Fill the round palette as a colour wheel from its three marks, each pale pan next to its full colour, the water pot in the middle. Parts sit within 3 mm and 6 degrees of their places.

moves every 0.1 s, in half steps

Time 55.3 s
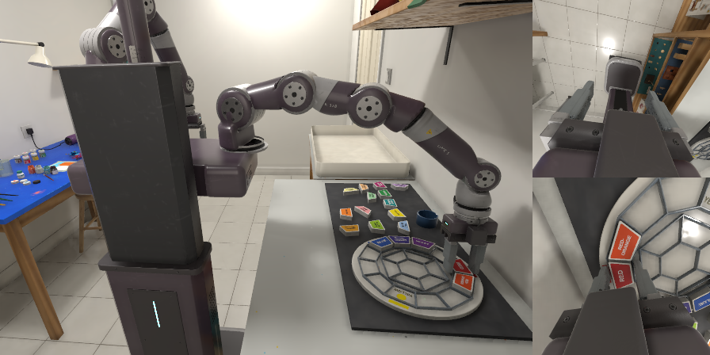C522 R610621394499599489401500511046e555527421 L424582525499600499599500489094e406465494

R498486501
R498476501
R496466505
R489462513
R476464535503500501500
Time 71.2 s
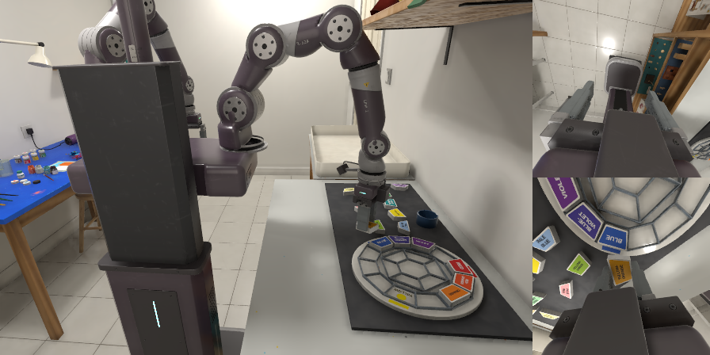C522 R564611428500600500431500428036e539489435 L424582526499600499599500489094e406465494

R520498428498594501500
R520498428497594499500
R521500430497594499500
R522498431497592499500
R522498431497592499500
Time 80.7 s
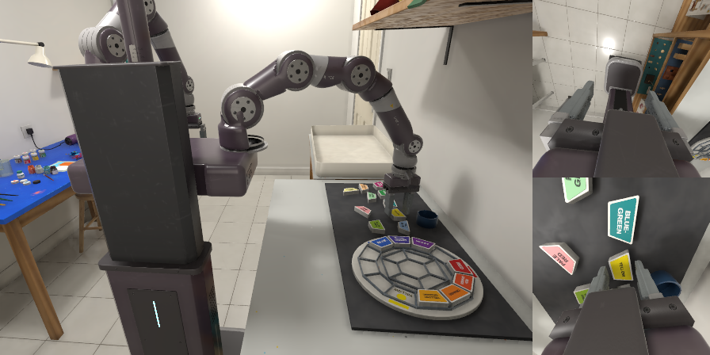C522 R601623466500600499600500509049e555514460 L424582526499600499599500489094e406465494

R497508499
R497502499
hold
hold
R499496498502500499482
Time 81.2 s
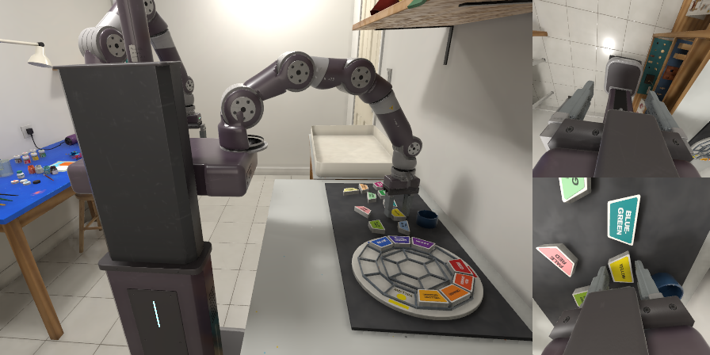C522 R601624466500600499600500509049e555515460 L424582526499600499599500489094e406465494

hold
hold
R497498499
hold
R497498499500500500492
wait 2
R497484499
R498470497
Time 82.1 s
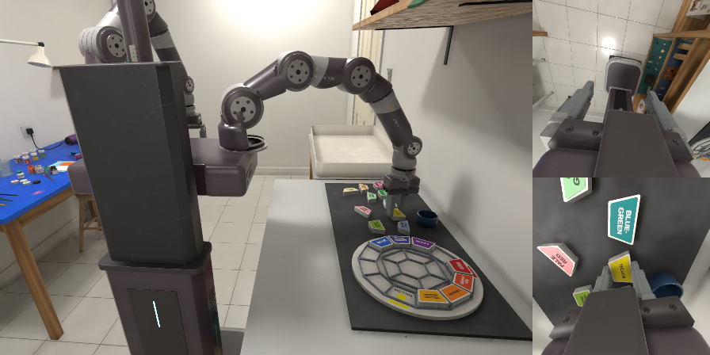C522 R601624466500600500600500509036e555514460 L424582526499600499599500489094e406465494

R497456495500502500500
R494450485500510500490
R483456459499530503500
R472466428499552503500
R462478399500574500500
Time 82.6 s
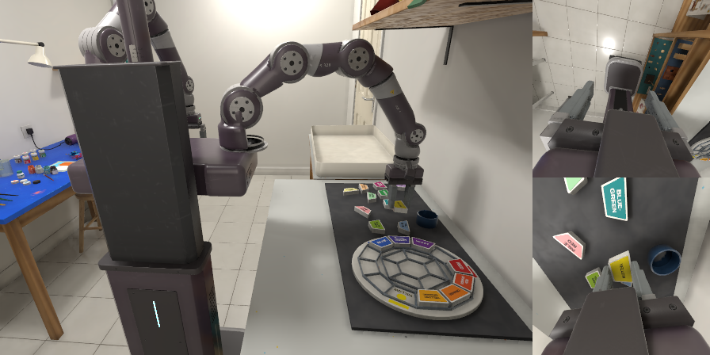C522 R598612457500600500599500487036e552503454 L424582526499600499599500489094e406465494

R455486380500588500500
R452492370498596501500
R451498369498598501500
R452500370498596501500
R451498369499598503500
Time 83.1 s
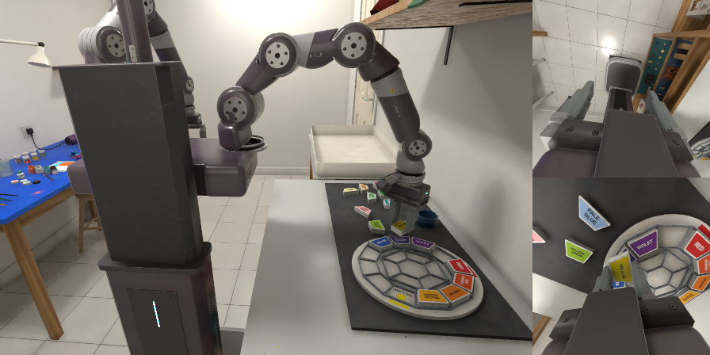C522 R586611423501600501552500415036e546497433 L424582526499600499599500489094e406465494

R452498370499598503500
R452500370497598502500
R454502374497594502500
R456504382498588501500
R463508406498570501500
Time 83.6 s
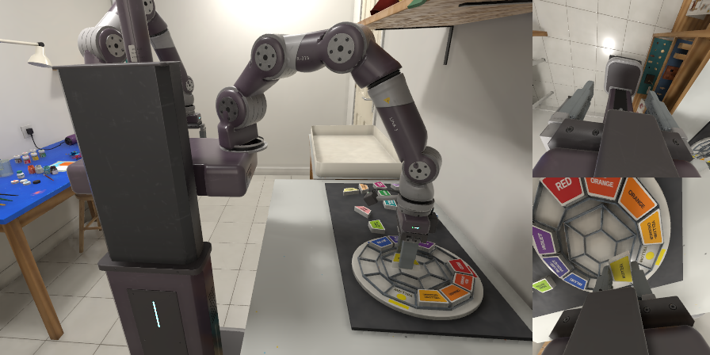C522 R573611389500600501466501406036e538499411 L424582525500600499599500489094e406465494

R475510429498552501500
R485512458497532499500
R492510482497516499500
R496504493
hold
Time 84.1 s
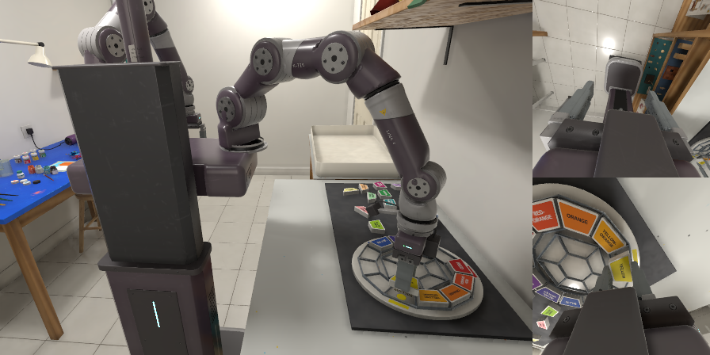C522 R569614378500600500441500419036e535502405 L424582525499600499599500489094e406465494

hold
hold
hold
R499498503
hold
R499498503
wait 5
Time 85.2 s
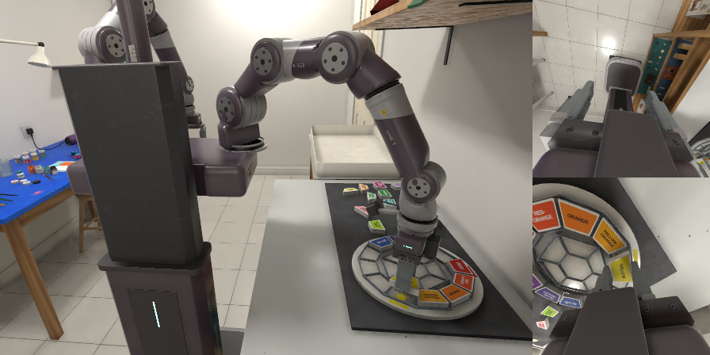C522 R569614378500600500441500419036e536502405 L424582525499600499599500489094e406465494

R496508500
R496518500
R497522502500502500500
R497520502
R497516502
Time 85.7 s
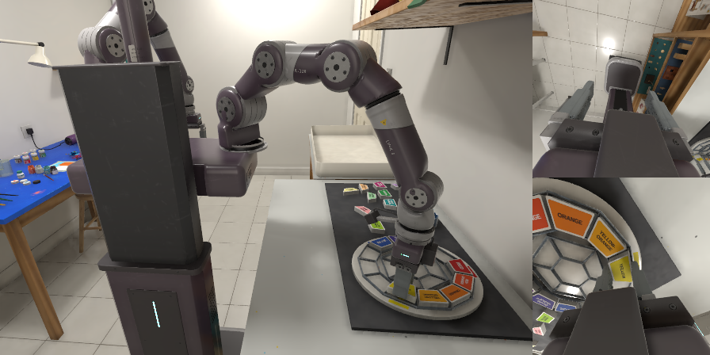C522 R569619378500600500441500420036e536506404 L424582525499600499599500489094e406465494

R498510501
R498504501
R498502501500500500510
hold
hold
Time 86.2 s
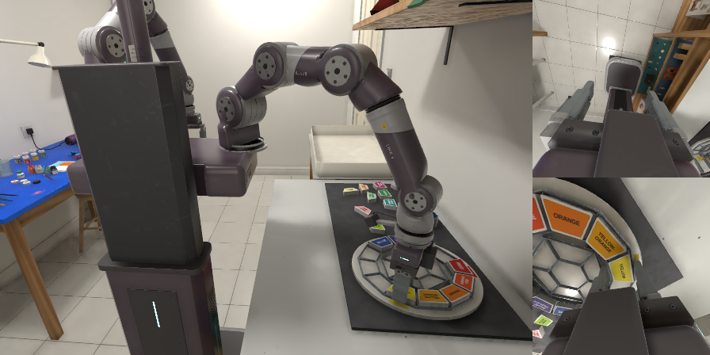C522 R569621378500600500441500420046e537507404 L424582525499600499599500489094e406465494

hold
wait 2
R498488501
R498476501
R499466505
R501462513498504501500
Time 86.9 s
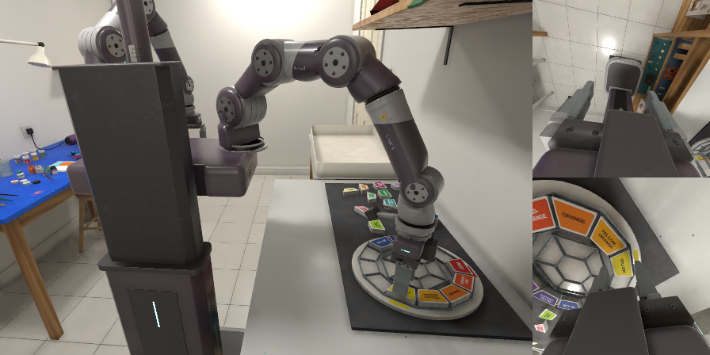C522 R569616379500600500440500420046e536504405 L424582525499600499599500489094e406465494

R503466540498516501500
R508472569500528500503
R513482597500538500500
R514490615500546500500
R515494625500550500500
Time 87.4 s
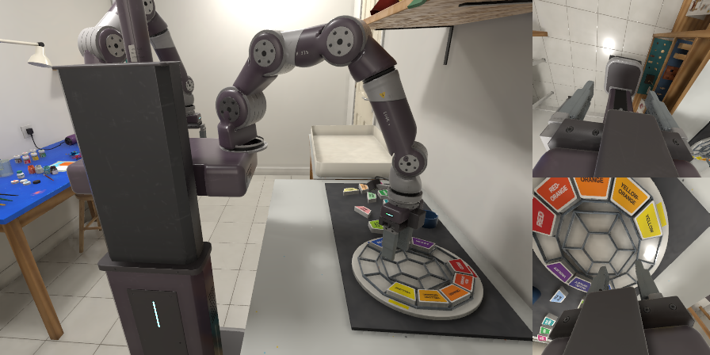C522 R572611399500600499420499440049e539495418 L424582525499600499599501489094e406465494

R515498625503550501500
R515498625502550499500
R514500624500548500500
R515502621502548499500
R515508612502544499500
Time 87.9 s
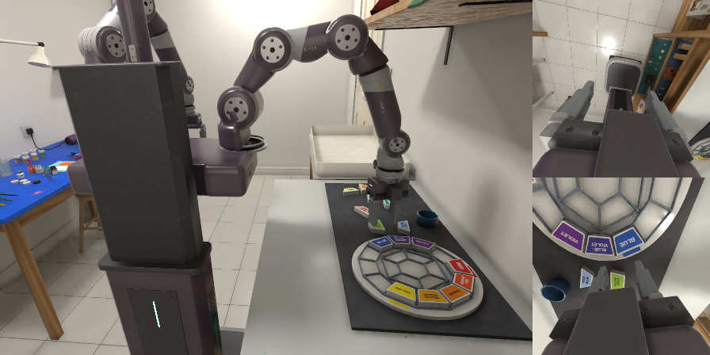C522 R577611436500600499401500487049e543493439 L424582526499600499599501489094e406465494

R511514591502536499500
R507518568502528499500
R504516542502518499500
R502514520
R501510506502502499500
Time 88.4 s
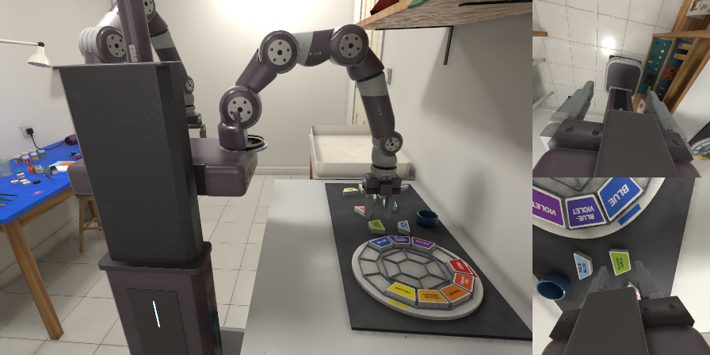C522 R579616450500600499400500505049e546497450 L424582526499600499599500489094e406465494

hold
hold
R497498499
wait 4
R499498498
R498498497
hold
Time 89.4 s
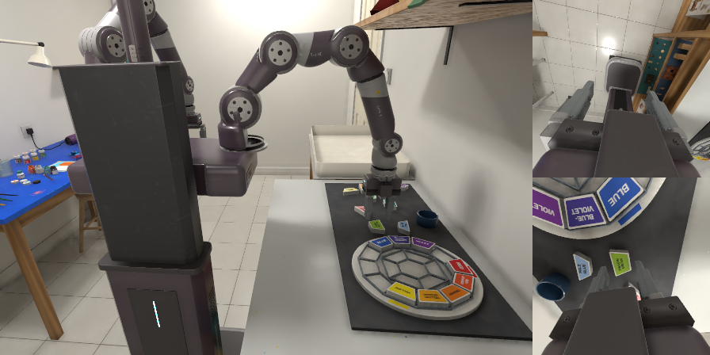C522 R579616449500600500400500505049e547497449 L424582526499600499599500489094e406465494

hold
hold
R497510499
R497522499
R498530501502500499500
R498532501
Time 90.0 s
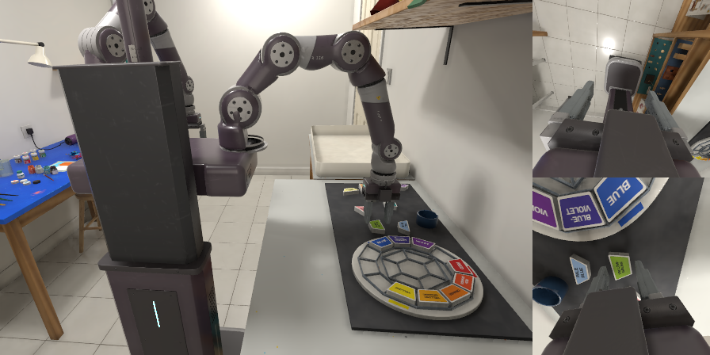C522 R579620449500600500400500505049e548501449 L424582526500600499599500489094e406465494

R497522499
R499510498
hold
R497498499
R497498499500500500482
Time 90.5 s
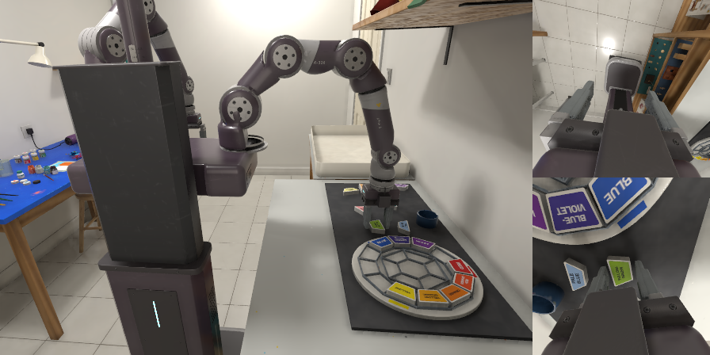C522 R579624449500600500400500505049e549504449 L424582526499600499599500489094e406465494

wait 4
R497498499500500500492
hold
hold
R499484498
R499468498
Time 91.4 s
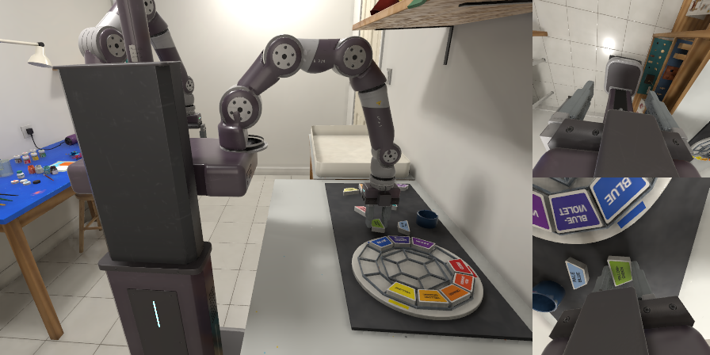C522 R579622449500600500400500505036e549503449 L424582526499600499599500489094e406465494

R498456497500496500500
R496450493500490500490
R493456483500472500500
R490466471500450500500
R486478457500430500500
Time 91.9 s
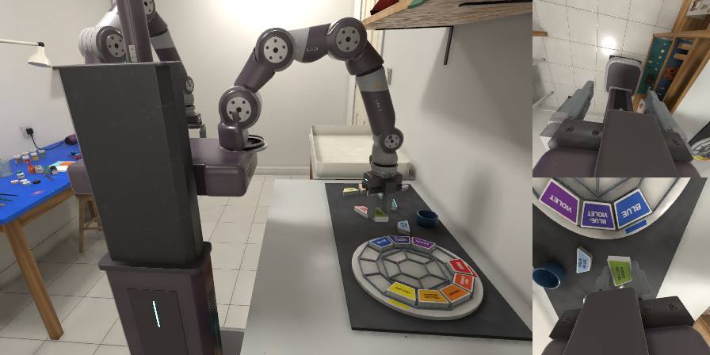C522 R578611444501600500403501476036e544493447 L424582526499600499599500489094e406465494

R484488449500416500500
R482494446500410500500
R480496447498408501500
R483498447498408501500
R483498447500406500500
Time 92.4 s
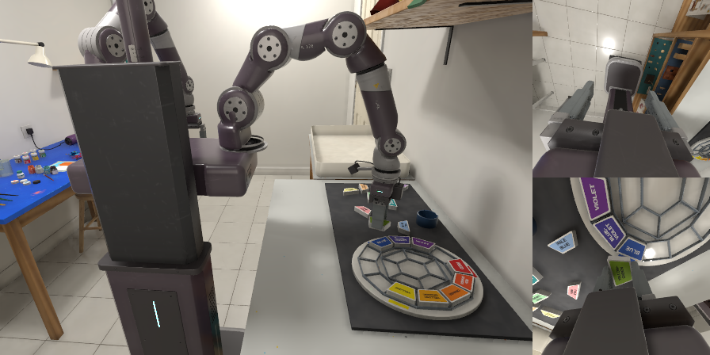C522 R573610430500600500455500411036e542491437 L424582526499600499599500489094e406465494

R482498446500406500500
R482498446500406500500
R482498446500406500500
R482498446499408498500
R482498446499408498500
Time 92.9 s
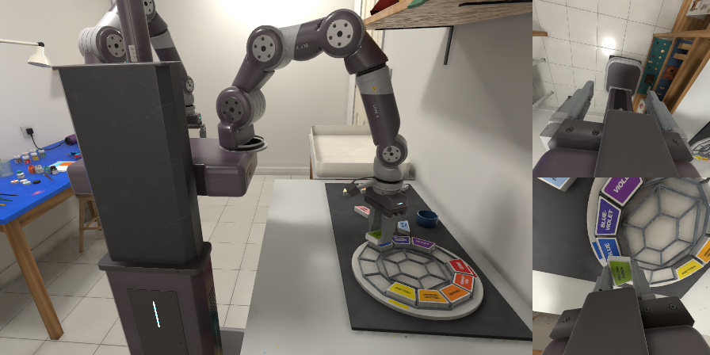C522 R568610414500600500541500409036e539491427 L424582525499600499599500489094e406465494

R483498447500408500500
R483498447500406500500
R482498446499408498500
R483498447499410498500
R483500447500408500500
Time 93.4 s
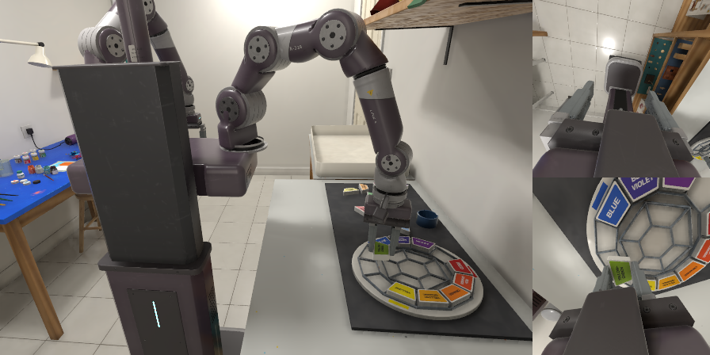C522 R564610399500600501597500474036e535492417 L424582525500600499599500489094e406465494

R482502450500410500500
R484504454499418498500
R487508461499432498500
R490508471499450498500
R493510483498468501500
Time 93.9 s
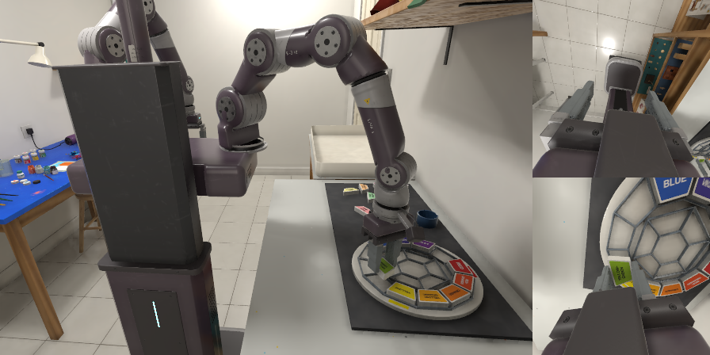C522 R561612389500600501594499534036e533495410 L424582525500600499599500489094e406465494

R496508493498486501500
R499504498
hold
hold
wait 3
R498498504
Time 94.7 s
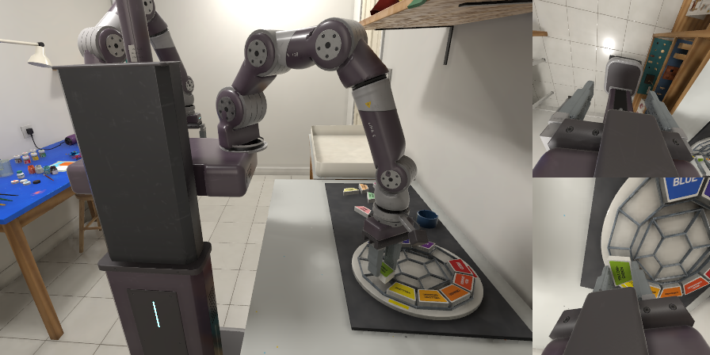C522 R560614388500600500592500540036e533496409 L424582525499600499599500489094e406465494

hold
hold
hold
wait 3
R501508502500498500500
R501520502
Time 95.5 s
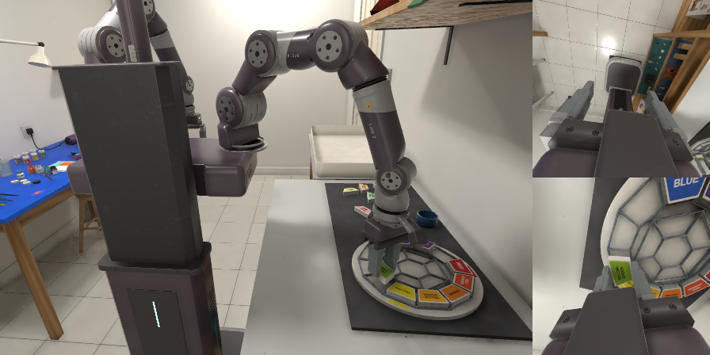C522 R561616388499600500591500541036e533497409 L424582525500600499599500489094e406465494

R499524503
R499522503
R498518501
R498512501
R498506501
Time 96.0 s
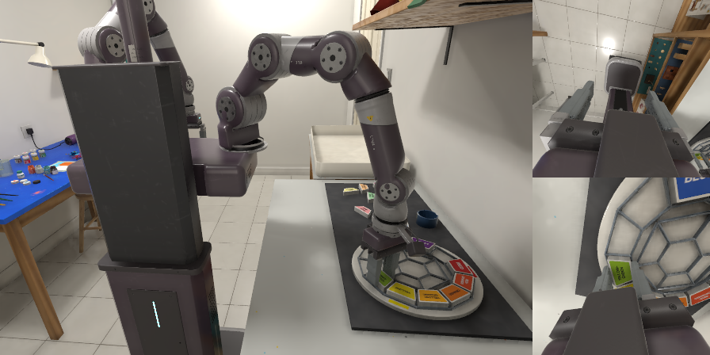C522 R561621389500600500591500541036e535502408 L424582525500600499599500489094e406465494

R500502500499498498510
hold
R498500501500500500500
hold
hold
hold
